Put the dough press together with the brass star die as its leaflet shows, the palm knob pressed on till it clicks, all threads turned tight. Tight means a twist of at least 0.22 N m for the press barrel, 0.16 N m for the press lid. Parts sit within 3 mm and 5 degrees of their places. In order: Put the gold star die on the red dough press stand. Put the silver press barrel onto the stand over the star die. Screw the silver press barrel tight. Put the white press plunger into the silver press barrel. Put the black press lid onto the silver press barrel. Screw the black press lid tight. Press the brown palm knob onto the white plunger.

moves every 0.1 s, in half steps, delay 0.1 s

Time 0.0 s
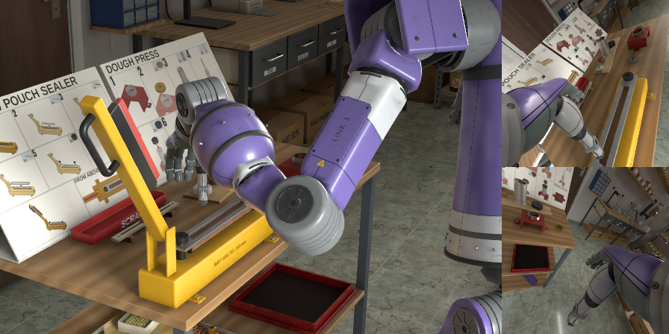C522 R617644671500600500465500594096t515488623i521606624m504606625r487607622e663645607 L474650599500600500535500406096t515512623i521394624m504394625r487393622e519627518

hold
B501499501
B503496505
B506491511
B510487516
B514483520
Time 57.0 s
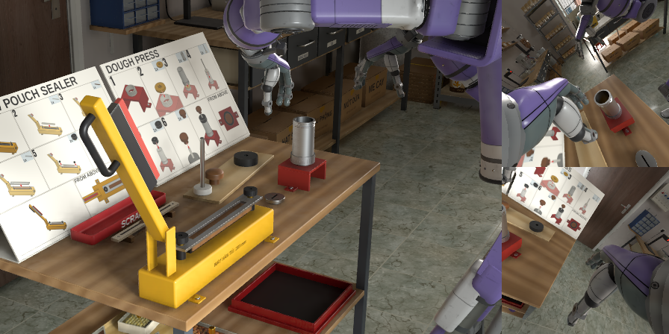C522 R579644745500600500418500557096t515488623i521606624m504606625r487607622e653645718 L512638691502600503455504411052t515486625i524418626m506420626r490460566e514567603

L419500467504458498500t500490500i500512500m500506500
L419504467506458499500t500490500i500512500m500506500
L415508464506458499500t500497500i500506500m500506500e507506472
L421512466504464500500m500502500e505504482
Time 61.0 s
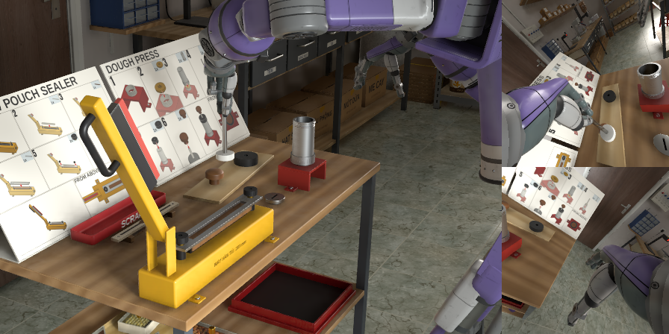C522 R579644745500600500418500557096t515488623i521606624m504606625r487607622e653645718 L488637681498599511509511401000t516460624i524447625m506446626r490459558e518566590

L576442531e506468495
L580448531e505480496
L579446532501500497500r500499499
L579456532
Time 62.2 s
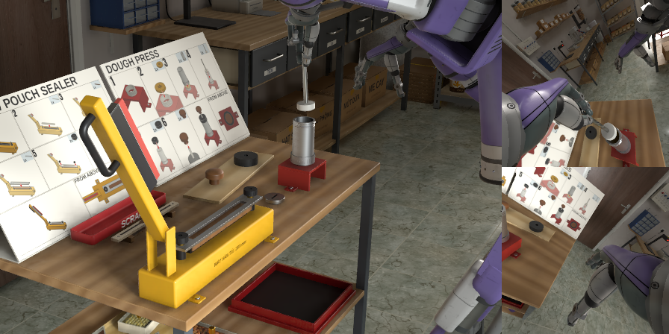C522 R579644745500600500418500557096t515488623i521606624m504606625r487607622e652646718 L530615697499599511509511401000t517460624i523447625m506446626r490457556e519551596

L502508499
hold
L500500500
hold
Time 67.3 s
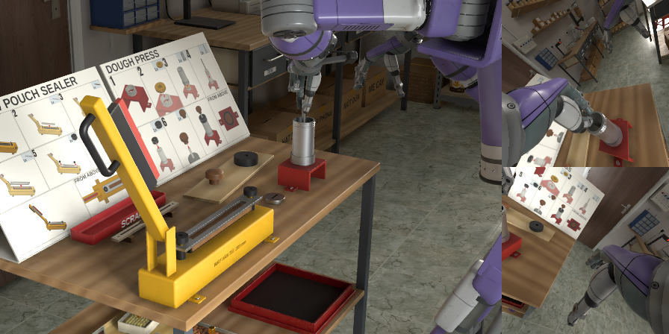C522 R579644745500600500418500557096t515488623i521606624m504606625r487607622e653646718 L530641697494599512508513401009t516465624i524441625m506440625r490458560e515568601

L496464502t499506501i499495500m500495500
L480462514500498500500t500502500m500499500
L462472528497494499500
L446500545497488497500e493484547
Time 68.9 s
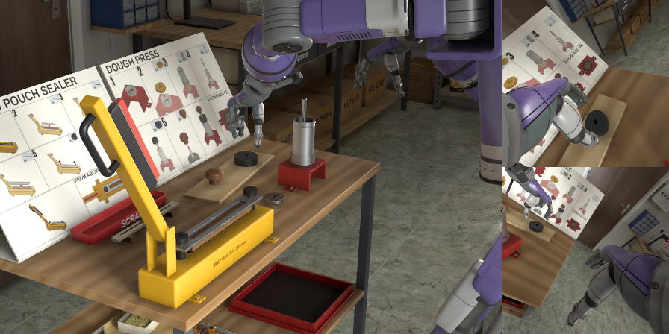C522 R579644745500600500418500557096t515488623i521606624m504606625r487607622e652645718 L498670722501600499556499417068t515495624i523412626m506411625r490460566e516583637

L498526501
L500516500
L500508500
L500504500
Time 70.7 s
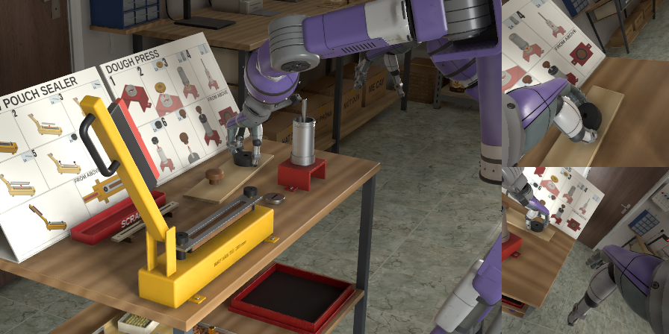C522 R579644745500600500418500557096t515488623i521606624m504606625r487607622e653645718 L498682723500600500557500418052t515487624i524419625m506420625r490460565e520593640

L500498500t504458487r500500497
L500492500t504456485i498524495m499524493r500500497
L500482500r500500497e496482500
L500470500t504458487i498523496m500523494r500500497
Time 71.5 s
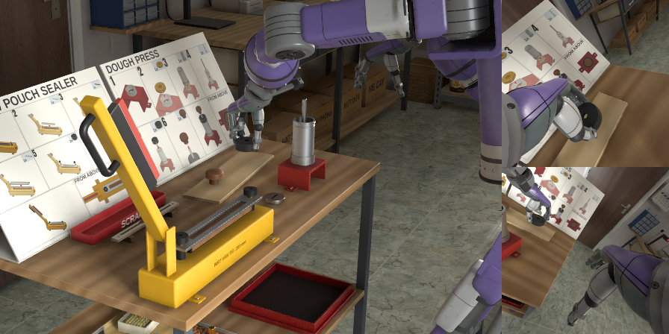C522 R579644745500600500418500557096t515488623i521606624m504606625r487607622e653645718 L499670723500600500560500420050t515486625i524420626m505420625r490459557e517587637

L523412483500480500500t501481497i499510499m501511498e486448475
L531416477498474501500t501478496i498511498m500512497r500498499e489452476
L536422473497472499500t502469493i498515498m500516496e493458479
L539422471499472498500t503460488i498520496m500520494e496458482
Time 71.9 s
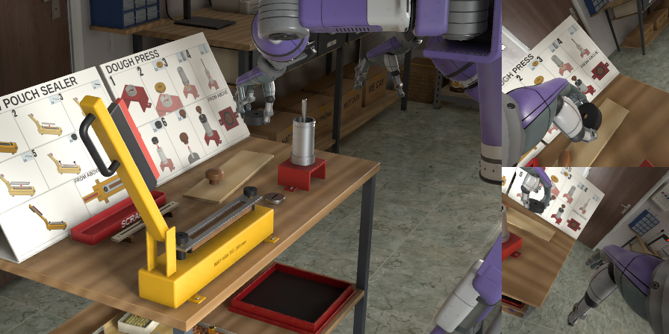C522 R579644745500600500418500557096t515488623i521606624m504606625r487607622e653645718 L504652718499600500572501431051t515486624i524420625m506421625r490457556e515576631

L544424467500470500500t504456486i498522496m500522493e498460486
L550430464500470500500t504456485m500523493e499464489
L556438459497472499500t504457486e499466494
L560442457497474499500t503460488i498521496m499521494e501468497
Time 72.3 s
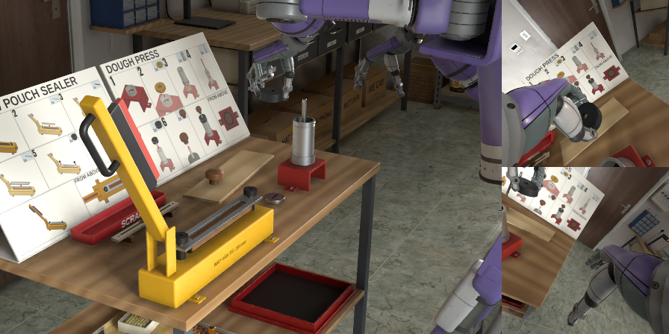C522 R579644745500600500418500557096t515488623i521606624m504606625r487607622e653645718 L514636711499600501586501448050t515485624i524420625m506421625r490457556e514568628

L561456456497480499500t503464490i498518497m499519495e501474497
L558468458497484499500t502469493i498515498m500516496e502480499
L549494462497488499500t502474495i498513499m501514497e501494502
L539512471t501477496i498511499m501512497
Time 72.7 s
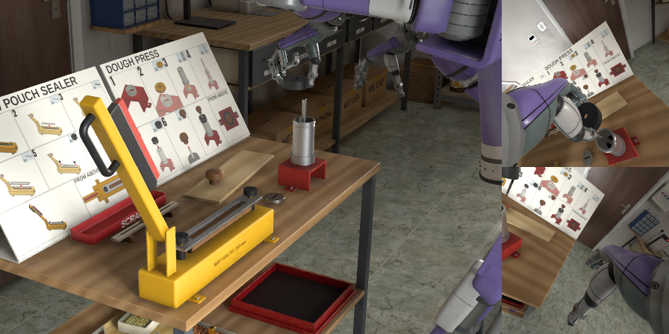C522 R579644745500600500418500557096t515488623i521606624m504606625r487607622e653645718 L527627701499600501592501461050t515486624i524420625m506421625r490457556e514562627

L522522486499498498500t501479496m500511497
L508520494t501477496m500512497
L504514498t502469493i498515497m500516496
L502508499t504459488i498521496m500521494
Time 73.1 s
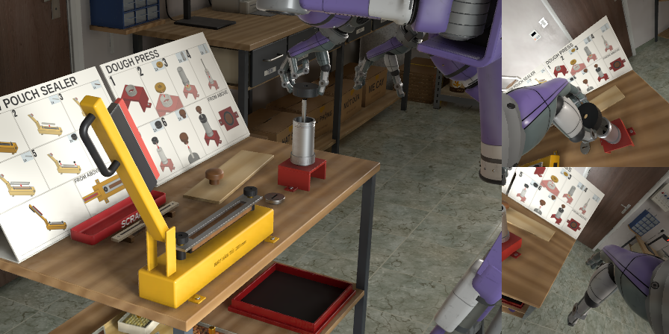C522 R579644745500600500418500557096t515488623i521606624m504606625r487607622e653645718 L531631698500600500593500463051t515486624i524420626m506421625r490457556e514564627

L500504500t504456485i498522495m499522493
hold
Lt504458487i497521496
Lt503461488i497520496m501520494
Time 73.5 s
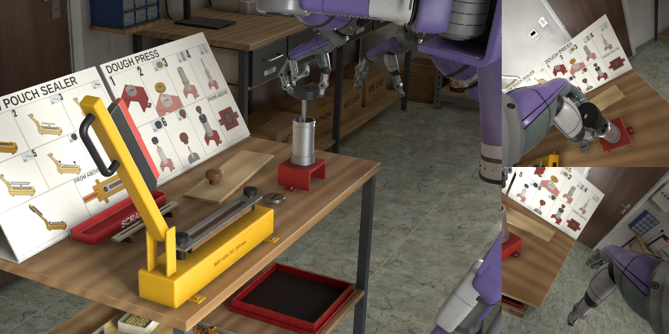C522 R579644745500600500418500557096t515488623i521606624m504606625r487607622e653645718 L531632698500600500593500462050t515485624i525421625m505421625r490457556e514565627

L498500501t502468492i497516497m501517495
L496504502498500501500t502474495i498512498m501513497
L495508503t501478496i498510498m500511497
L496512502t501480497i498510499m500510498
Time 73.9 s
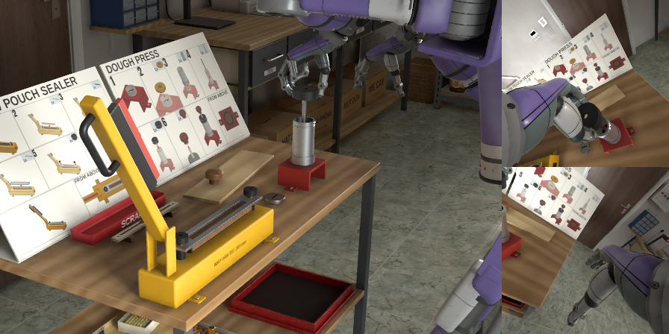C522 R579644745500600500418500557096t515488623i521606624m504606625r487607622e653645718 L530633698499600499593500462051t515486624i524420625m506421625r490457556e514565627

L500516500
L500520500t502471494i499514498m500514496
L500520500t503459488i498520496m500520494
L500512500t504456485i498522495m500522493
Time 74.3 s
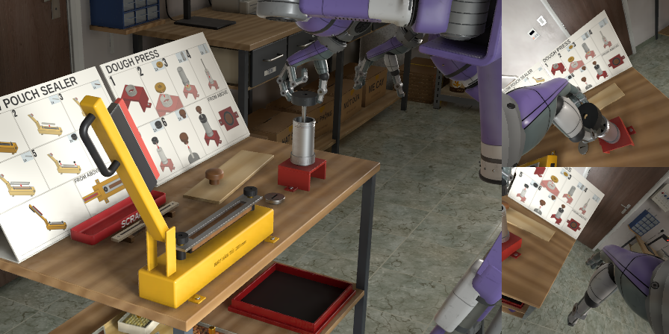C522 R579644745500600500418500557096t515488623i521606624m504606625r487607622e653645718 L530636698500600499593500463051t515486624i524421625m506421625r490457556e514567628

Lt504454484i498523495m500523493
Lt504455485
Lt503458487i497522496m500522494
L500502500t503465490i497518497m500519495
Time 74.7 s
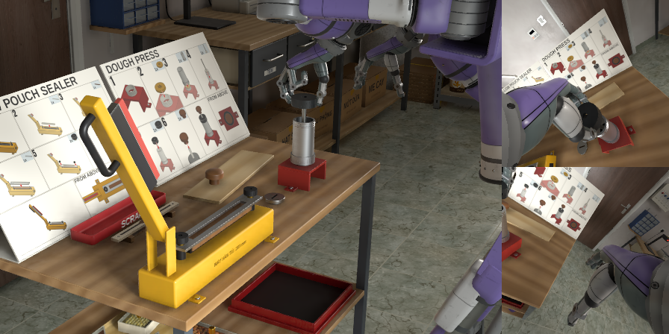C522 R579644745500600500418500557096t515488623i521606624m504606625r487607622e653645718 L530637698499600499593500462050t515486624i525421625m506421625r490457556e514568628

L499512498t502473494i497514498m500515497
L501522497499500498500t501478496i498511498m501512497e501506506
L502528499t501481497i498510499m501511498
L500528500t501481497i499509499m501510498
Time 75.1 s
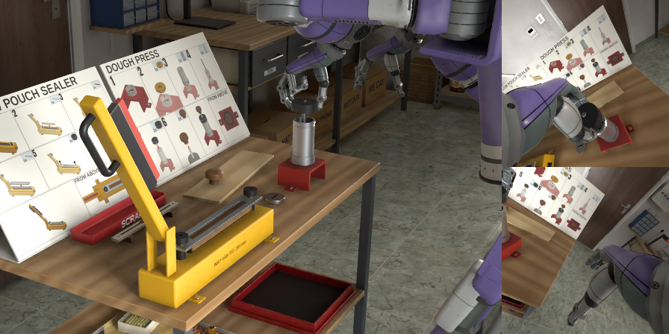C522 R579644745500600500418500557096t515488623i521606624m504606625r487607622e653645718 L530641698500600499593499462051t515487624i524420625m506421626r490457556e514569628

L500522500t502475496i498512499m500512497
L502520499t503465491i498517497m500518495
L502514499t504456486i498522496m499522493
L500510500t504454485i498523495m499523493
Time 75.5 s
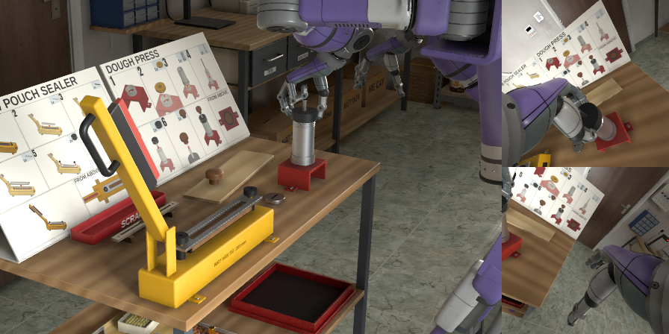C522 R579644745500600500418500557096t515488623i521606624m504606625r487607622e652646718 L531645698500600499593499462050t515486624i524421625m507421626r490457556e514572629

L500506500t504455485
L500504500500504500500t504458486i497522495m500522493
L500502500500528500500t503463489i497519496m500520494
L499502498500556500500t502469492i497516497m501517495e495480452
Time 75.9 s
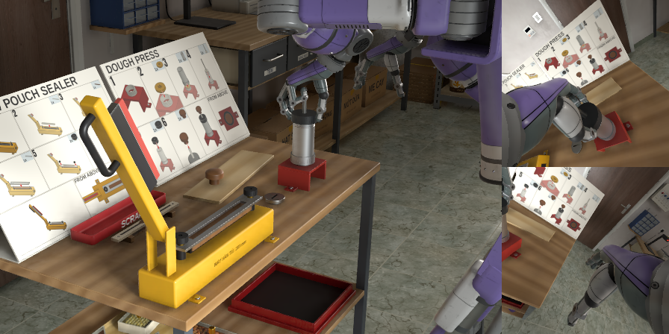C522 R579644745500600500418500557096t515488623i521606624m504606625r487607622e652645718 L530647698500600499591500459050t515486624i524421625m506421625r490457556e514573629

L499502498500582500500t502473494i498514498m501514496
L499502498499602498500t501481497i499510499m501510498e500468423
L501504497499610498500t500493500i500503500m500503500
L501504497499602498500t499500500i500499500m499500500e506444471
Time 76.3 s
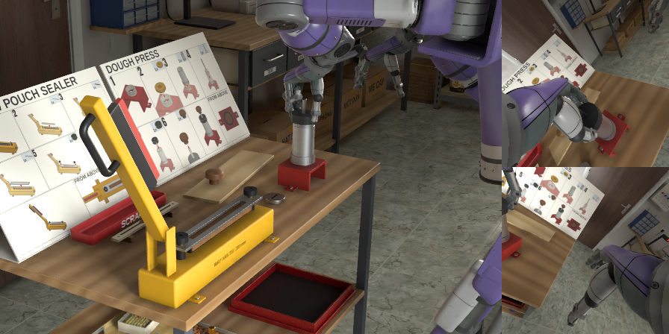C522 R579644745500600500418500557096t515488623i521606624m504606625r487607622e653645718 L530647698499600498548499412051t516487624i524420625m506421625r490457556e513568616

L501502497502572499500t499501500m499499500
L500502500502538499500i500499500m500499500
L500500500499524498500t500491499i500503500m501504499r500503510
L500498500499520498500t501480497i499509499m501510498r500503508
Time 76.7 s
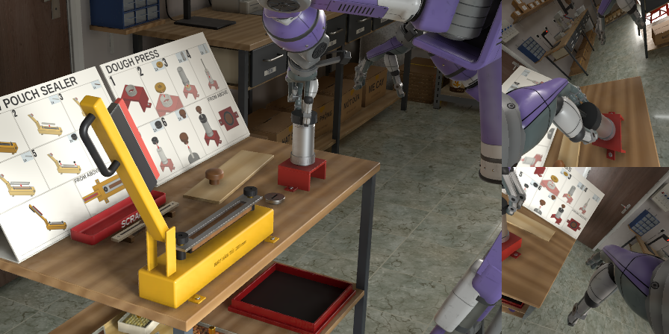C522 R579644745500600500418500557096t515488623i521606624m504606625r487607622e653645718 L530647698499600499503499400055t515488624i524418625m505418626r490457556e514559613

L500500500500520500500t502468493i498516498m501516496r500501503
L501500502500520500500t502465491i498517497m500518495r500500497
L500498500500520500500t502470493i499514498m500515496
L500498500500520500500t501476495i499511498m500512497r500500497e511462534
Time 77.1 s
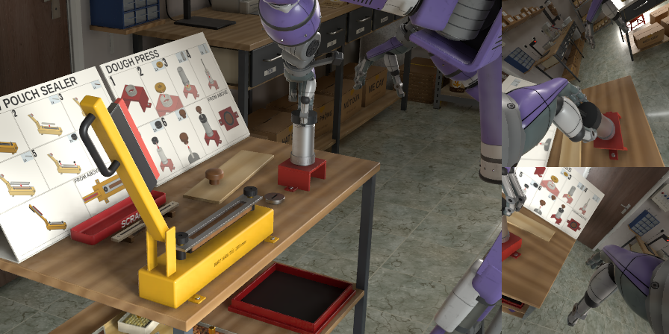C522 R579644745500600500418500557096t515488623i521606624m504606625r487607622e653645718 L530647698499600499488499401050t515485624i524420625m505420625r490459561e515552618

L501498502500518500500t501482497i499508499m501509498r500499497e505486515
L499498503500518500500t500487499i499506500m501507499
L499500503500524500500t500491499i499503500m501505499r500499498
L501500502500540500500t499493499i499502500m500503499r500499499
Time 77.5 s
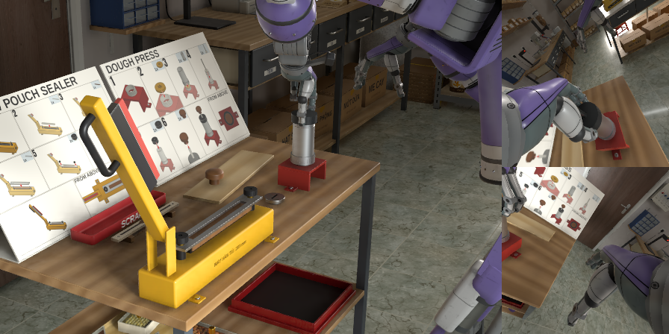C522 R579644745500600500418500557096t515488623i521606624m504606625r487607622e652646718 L530647698499600499474499404052t516487625i524420625m506420625r490459558e516549621

L500500500500554500500e487604453
L499498498502558499500t499488499i500503500m500504499
L499498498502570499500t500481498i500506500m500507499
L500500500500590500500t500476496i499511499m500511498
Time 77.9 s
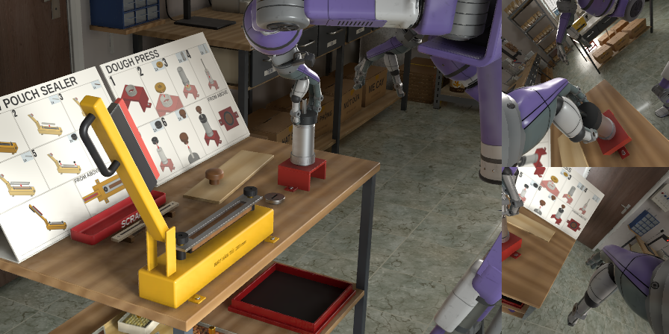C522 R579644745500600500418500557096t515488623i521606624m504606625r487607622e653645718 L530647698499600500438499421052t516486624i524419626m505419625r490458557e513568613

L500500500499604498500t500478496r500499500
L501500502499610498500t500480497i499510499r500499499e508526593
L501500502500610500500t499483497i499508499m501509498
L503500501500610500500t499486498i499507499m501507499e519504599
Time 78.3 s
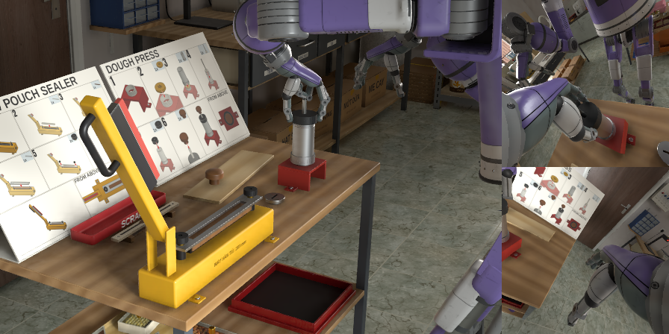C522 R579644745500600500418500557096t515488623i521606624m504606625r487607622e653645718 L530647698500600501401500486051t516486625i524420626m505420625r490457556e514577627

L502500499498608501500t499487498i499506499
L500498500499610503500t499488499i499505500m500506499e530486590
L500498500499610503500
L502500499499608503500e527484564
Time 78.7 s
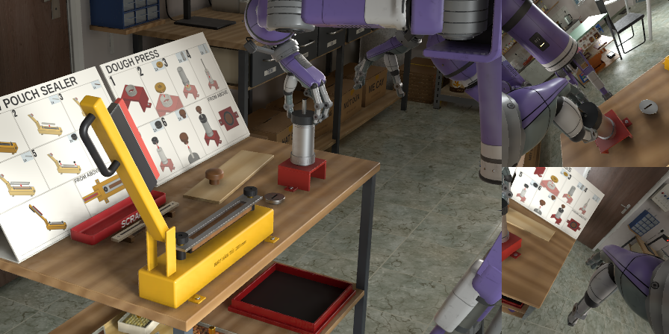C522 R579644745500600500418500557096t515488623i521606624m504606625r487607622e653645718 L530647698501600502422500563052t516486625i524419626m506419626r490457556e519576646

L502500499496600502500i499506499
L500498500498584501500
L500498500499558503500
L500498500499528503500t498487498
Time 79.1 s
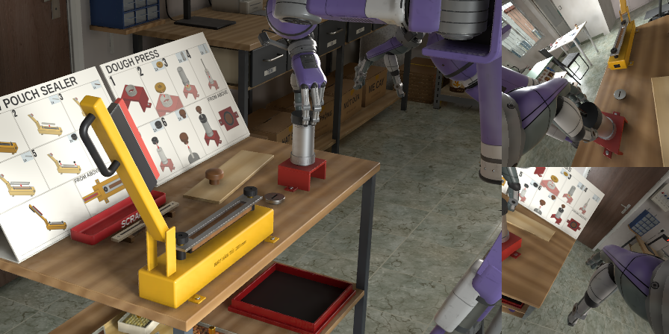C522 R579644745500600500418500557096t515488623i521606624m504606625r487607622e653645718 L530647698502600500479500598052t517486625i524419625m506420626r490457556e523574656

Lt498486498m500507498
hold
Li499507499
L502498499499498503500t499493500i500503500m500504500
L502498499500496504500t501500500i500499500m500500501e502492504
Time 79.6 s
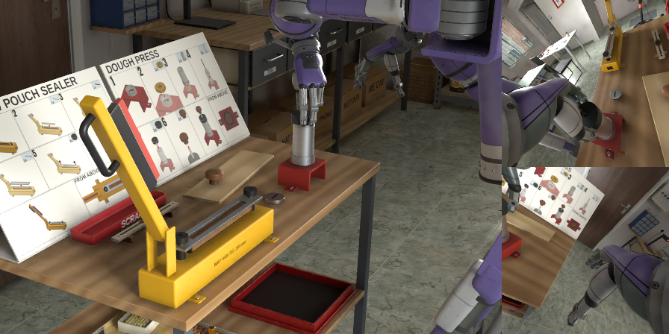C522 R579644745500600500418500557096t515488623i521606624m504606625r487607622e653645718 L530647698502600500486500599051t516486625i524419625m505419625r490457556e524573657

L500498500500482504500t500501500m500499500e500494500
L500500500499458503500t500501500i500498500m500498500
L499500498500432500500t500502500i500498500m500498499
L497500499502408499500t500503500i500497500m500497500e481514464
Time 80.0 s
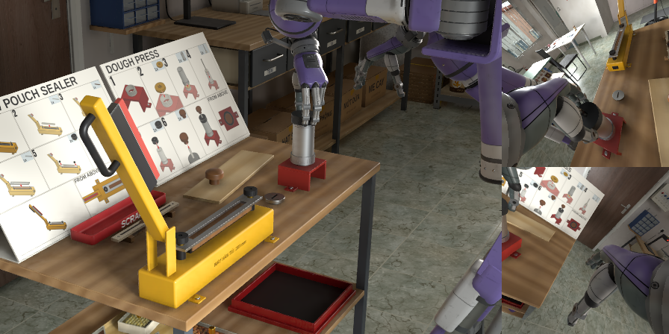C522 R579644745500600500418500557096t515488623i521606624m504606625r487607622e653645718 L531647698499600500470500596055t516488625i525417625m505418626r490457556e524573657

L497500499502396499500t500504500m500497500r500502504
L499500498500390500500i499498500m501498500r500501505e472508434
L499502498500390500500t499502500r500501505
L497500499502388499500r500501505e471498408
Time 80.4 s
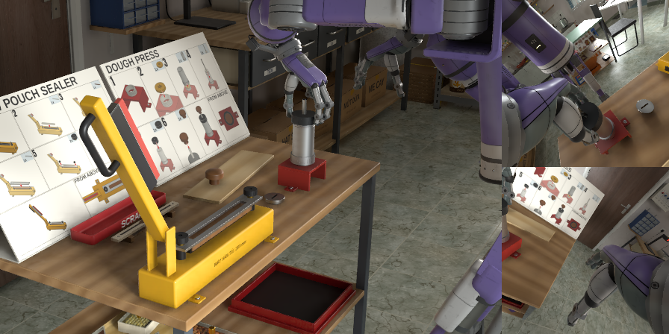C522 R579644745500600500418500557096t515488623i521606624m504606625r487607622e653645718 L530647698499600500414499551062t516492625i524415625m506415626r490458559e519576647

L499500498502390499500r500501505
L499498498503390501500r500501504e482486398
L499498498503390501500
L499498498504390500500e496470409
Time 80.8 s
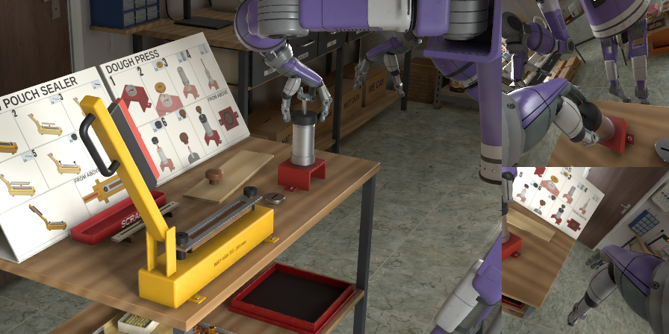C522 R579644745500600500418500557096t515488623i521606624m504606625r487607622e653645718 L530647698498600499404498470063t515493625i524414625m506414626r490459565e514575627

L500500500504406498500
L502498499504430498500
L502500499502446499500e502458486
L500500500501454502500
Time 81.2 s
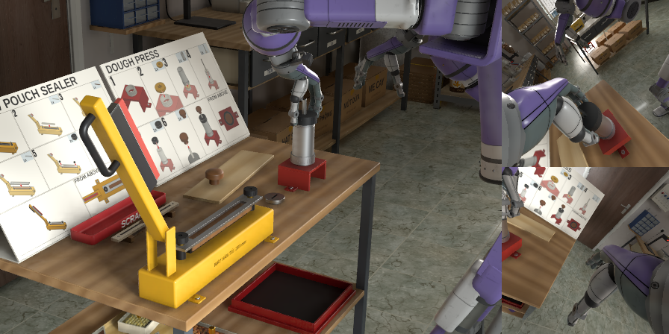C522 R579644745500600500418500557096t515488623i521606624m504606625r487607622e653645718 L530647698499600499446499416063t515493625i524414625m506414626r490460566e513568613

L500500500501454502500e505448511
L502498499502456499500e504470505
L504500500501458497500e500510485
L502500499499456498500e497546470
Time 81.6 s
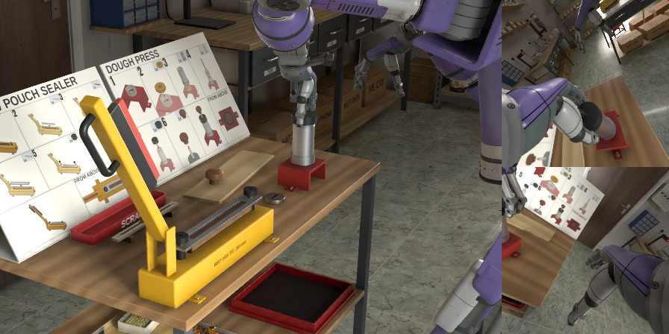C522 R579644745500600500418500557096t515488623i521606624m504606625r487607622e653645718 L530647698499600500477499403063t515493625i524414625m506414626r490460566e514558613

L498500501500456500500e498562466
L498500501501456502500e500564471
L500500500501436502500
L500498500501410502500
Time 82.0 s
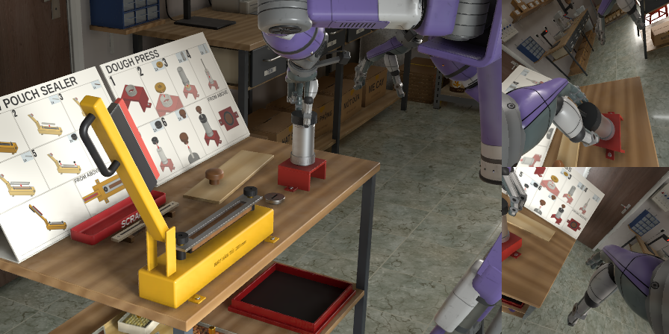C522 R579644745500600500418500557096t515488623i521606624m504606625r487607622e653645718 L531647698500600499509499400063t515493625i524414625m506414626r490460566e514570607

L498500501503394501500
L499500503503390501500i500501500m500501500
L501500502501400502500t500495500i500505500m500505500
L503502501498418501500t500491500e508528580
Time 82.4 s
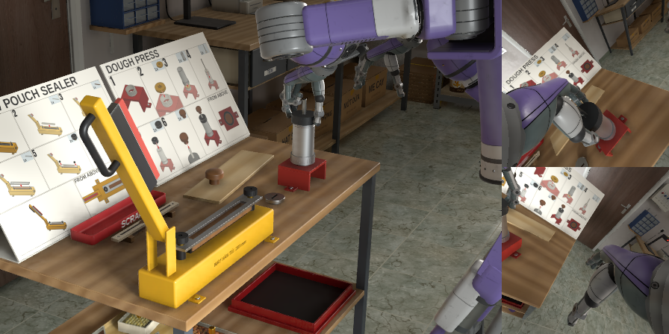C522 R579644745500600500418500557096t515488623i521606624m504606625r487607622e653645718 L530647698500600500574500432063t515493625i524414625m506414626r490460566e514582615

L503502501498450501500t500497500i500505500m500505500
L503500501498480501500i500502500m500502500
L502502499498496501500t502483498i499509499m500509498r500500498
Lt503466492i498517497m499517495r500500497
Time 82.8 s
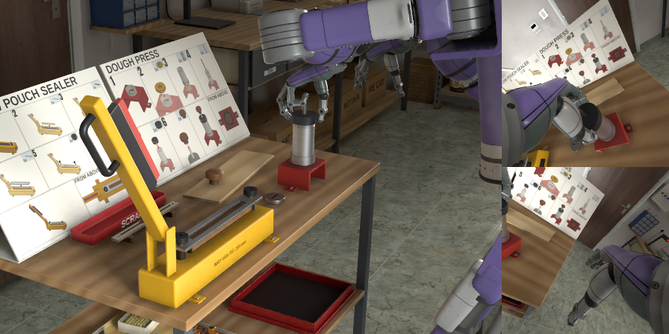C522 R579644745500600500418500557096t515488623i521606624m504606625r487607622e653645718 L530647698499600500595501467055t515489625i524419626m506419626r490460566e515586626

Lt504457487i498522496m499522493r500500497
L500502500499522498500t503460488i498521496r500500497
L499502498499550498500i498523495m500523493r500500497
L499502498499578498500t502465491i499519497m500519495r500500497e492470431
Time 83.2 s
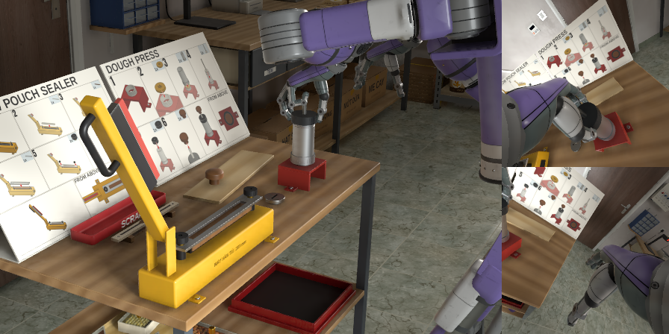C522 R579644745500600500418500557096t515488623i521606624m504606625r487607622e653645718 L531647698499600500592500462050t515485625i524421625m506420625r490460562e515586625

L499504498499598498500t501473494i499515498m500516497r500500497
L501504497499608498500t500480497i499511499m500512498r500499497e499460421
L501504497499610498500t500486498i499508500m500509499r500499497e499446450
L501504497501594497500t499490499i499507500m500507499e499440478
